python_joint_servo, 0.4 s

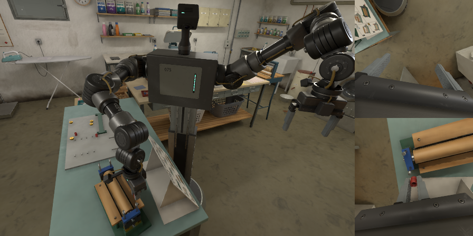R joints 93 2 -114 69 -68 12 18, 588 -70 1045, 0 0 -100, -64 -76 0, 16. L joints -16 136 18 105 -71 40 126, 427 483 1358, 0 0 -100, 0 100 0, 110. Torso joints 916. Base. Camera 978 153 1668, -84 -16 -52, -21 98 5
right.servo_j([1.621, 0.037, -1.997, 1.197, -1.189, 0.201, 0.318])
right.gripper.move(0.016)
left.servo_j([-0.288, 2.372, 0.310, 1.832, -1.247, 0.706, 2.201])
left.gripper.move(0.110)
torso.move(0.916)
base.move(0.000, 0.000, 0.000)

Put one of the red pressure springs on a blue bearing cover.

right.servo_j([1.592, 0.012, -2.020, 1.108, -1.163, 0.218, 0.266])
right.gripper.move(0.007)
left.servo_j([-0.286, 2.374, 0.313, 1.837, -1.247, 0.706, 2.206])
